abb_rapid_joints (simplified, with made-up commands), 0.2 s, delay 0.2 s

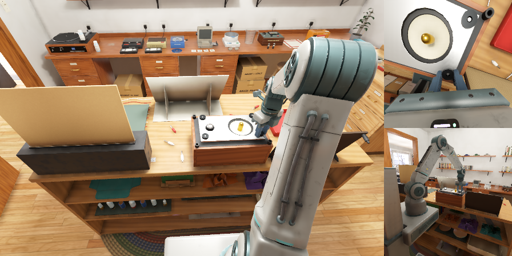R joints 20 27 0 104 0 48 -45, 526 -174 169, 1 0 -100, 42 -91 1, 28. Torso joints 602. Base. Head -3 45. Camera 3 146 736, 71 -4 -71, -5 -100 0
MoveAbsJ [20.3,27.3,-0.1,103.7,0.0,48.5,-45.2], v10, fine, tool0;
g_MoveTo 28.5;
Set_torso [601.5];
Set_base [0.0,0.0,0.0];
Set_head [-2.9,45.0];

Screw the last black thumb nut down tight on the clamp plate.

MoveAbsJ [10.0,28.5,-13.2,103.2,8.4,49.1,5.0], v300, fine, tool0;
g_MoveTo 0.0;
Set_base [0.1,0.0,0.0];
